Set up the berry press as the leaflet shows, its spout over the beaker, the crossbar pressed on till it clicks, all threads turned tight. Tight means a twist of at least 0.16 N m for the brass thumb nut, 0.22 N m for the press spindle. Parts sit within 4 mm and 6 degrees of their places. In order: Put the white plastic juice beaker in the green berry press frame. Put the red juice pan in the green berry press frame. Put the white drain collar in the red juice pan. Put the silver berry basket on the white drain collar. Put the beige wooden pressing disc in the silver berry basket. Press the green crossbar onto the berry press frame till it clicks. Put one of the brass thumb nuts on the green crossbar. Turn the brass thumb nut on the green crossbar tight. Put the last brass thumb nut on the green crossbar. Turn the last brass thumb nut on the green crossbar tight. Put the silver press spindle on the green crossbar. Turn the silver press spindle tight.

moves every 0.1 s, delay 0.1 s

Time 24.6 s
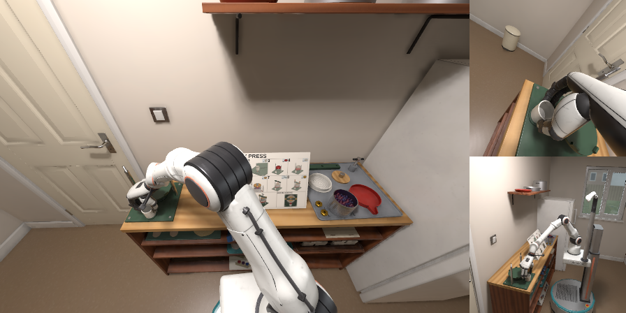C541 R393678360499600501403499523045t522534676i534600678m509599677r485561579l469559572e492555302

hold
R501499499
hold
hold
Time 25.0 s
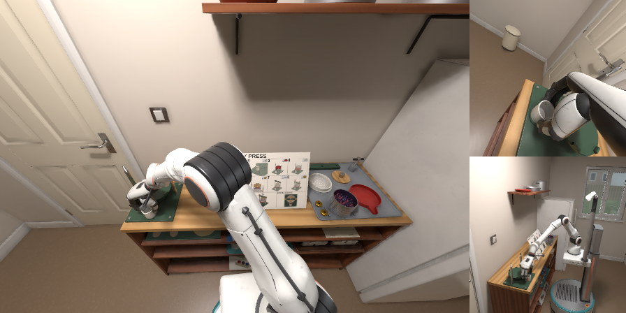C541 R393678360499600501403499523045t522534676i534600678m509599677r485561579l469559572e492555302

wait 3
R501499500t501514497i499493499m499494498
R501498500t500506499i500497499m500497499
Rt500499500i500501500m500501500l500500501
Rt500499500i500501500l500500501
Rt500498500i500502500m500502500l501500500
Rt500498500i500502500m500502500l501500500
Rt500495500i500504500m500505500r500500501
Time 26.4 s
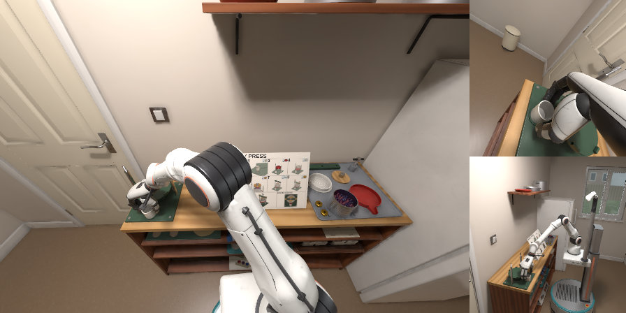C541 R393677360499600501403498523063t521524677i534609678m509609678r485558588l469556580e492555302

Rr500500505l501500504
R501497499r500500503l501500502
R502491499r500500503l501499503
R502484499
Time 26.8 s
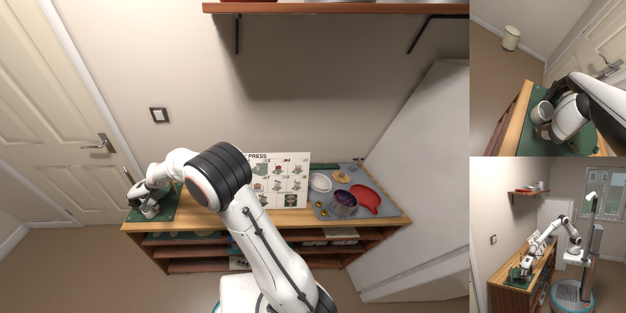C541 R393676360499600501403499523063t521524677i534609678m509609678r486558592l470556583e492554301

R504474500l500500502
R508468500
R513463500
R516463500l501500500
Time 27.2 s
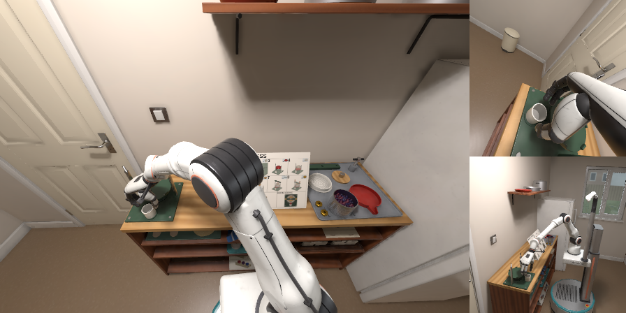C541 R396663361498600502403498523063t522524677i534609678m509609678r486558593l469556585e498549297

R515467501
R512476501
R507487500
hold
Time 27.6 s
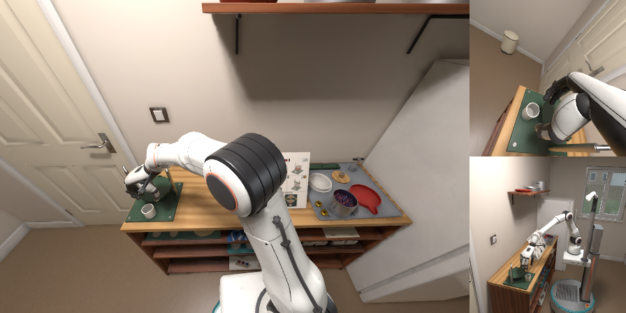C541 R401653361498600502403498523063t522524677i534609678m509609678r486558593l470556584e503545294

hold
hold
hold
Rt500491501i500513499m500505500r500499502
Rt498466499i499539492m500526497r499503521l501498509
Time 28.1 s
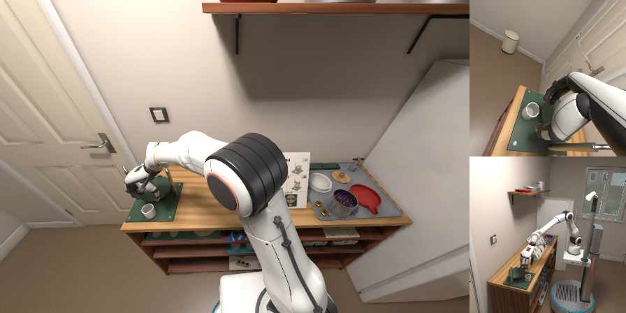C541 R401653361499600501403498523064t522524677i534609678m509609678r486558593l470556584e503545294

Rt499444489i497560480m498549488r496537556l498509541
Rt497439476i496553476m497564474r493593558l491559563
Rt501459476i497537477m497544478r497614528l482611533
Rt500480483r501582497l488607492
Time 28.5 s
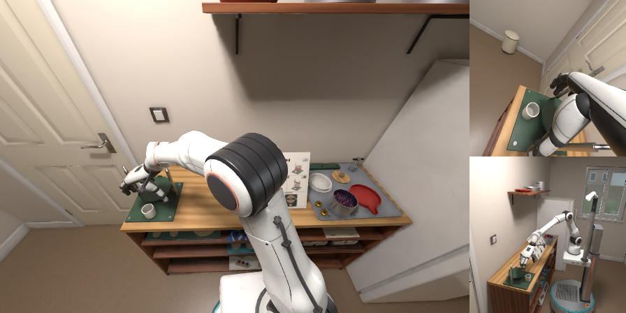C541 R401653361499600501403499523136t520460662i531673656m507669660r480619659l463587645e503545294

R501499499t502494493m499510493r503535489l494560473
Rt501497496r501517491l502519483
R502498499t501502500i500498503m500499503r500505500l504499501
R508494500t500509506i500492509m500490511r500496507l506491509
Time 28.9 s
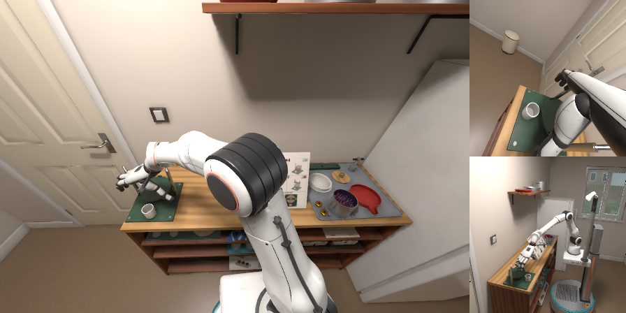C541 R401653361499600501403499523136t522448650i530684648m505684650r482683646l457673624e503545294

R517488501t500511511i500488512m500488512r500488512l503488512
R528482502500501500500t500512511i500487512m500487511r500487512l501488510
R536477502500502500500t500510508i500488511m500487511r500487510l500493505
R542473503499504500500t500510507i500488510m500488510r500487510l500495504
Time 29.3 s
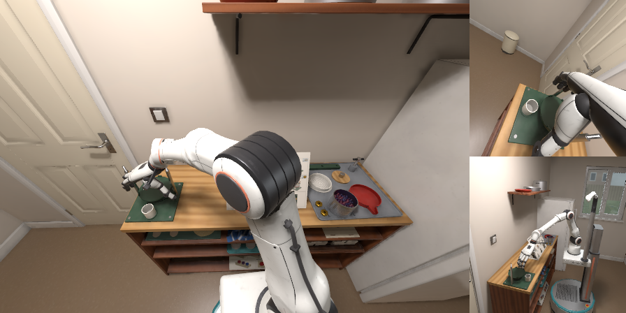C541 R412646362498600502403498524136t521462662i530669663m506667666r482668661l460657639e511540289

R546471503499505500500t500508504i500488509m500490507r500493505l500498502
R548471503500506499500t500505503i500494505r500495503
R548471503499508498500t500503501i500495503m500497502r500497502
R547471504499509498500t500504502
